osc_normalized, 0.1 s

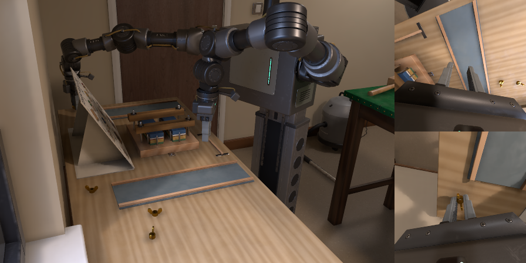R 479 -738 28, 0 0 -100, 0 100 0, 16. L 443 64 150, 0 0 -100, 81 58 0, 34. Base. Camera 1236 800 661, -65 -64 -42, -71 71 2

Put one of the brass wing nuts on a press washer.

[-0.039, 0.073, 0.102, -0.001, -0.003, 0.065, 1.00, 0.000, 0.000, 0.000, 0.000, 0.000, 0.000, 0.38, 0.000, 0.000, 0.000]
